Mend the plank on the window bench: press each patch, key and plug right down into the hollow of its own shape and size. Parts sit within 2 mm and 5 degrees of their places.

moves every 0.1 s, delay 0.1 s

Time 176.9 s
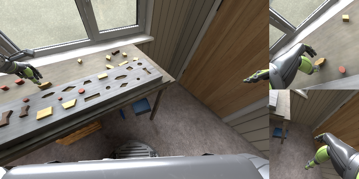C552 R616568301500600500512500599096t515488623i521606624m504606625r487607622l472604602e632563218 L369590339500600500558500418039t514480624i524426625m506426625r490460566l478461559e368555244 E498551

hold
L500506501t501495500i500505500m500505500
L500512501500500501500
L500516501t500495500i500505500m500505500
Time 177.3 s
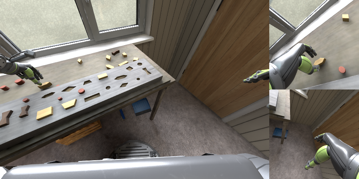C552 R616568301500600500512500599096t515488623i521606624m504606625r487607622l472604602e632563218 L368592339500600500558500419034t515478624i524429625m506428626r490460566l478461559e367555244 E498551

L500515501t500496500i500505500m500505500
L500513500t500496500i500505500m500505500
L501509500t500496500i500505500m500505500
L500505500t500496500i500505500m500505500
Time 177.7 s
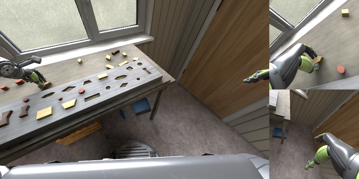C552 R616568301500600500512500599096t515488623i521606624m504606625r487607622l472604602e632563218 L369598339500600500558500418023t515473624i524435625m506435626r490460566l478461559e367556243 E498551

Lt500496500i500505500m500505500
L500500501t500499500i500501500m500501500
Lt501488496i499505498m500505497r500500499l501500499
L500499501t502476491i498510496m500510494r500500497l501500497
L500495501t503469487i497514494m499514493
